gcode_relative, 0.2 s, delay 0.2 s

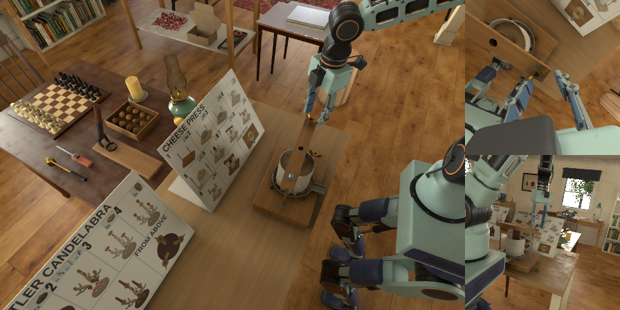R 402 -121 257, 1 0 -100, 75 -66 1, 55. Base. Camera 392 502 833, 26 -53 -80, -92 -39 -3

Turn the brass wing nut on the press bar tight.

G91 G1 X16.7 Y-1.2 Z-0.7 A0.0 B0.0 C0.0 S56.3
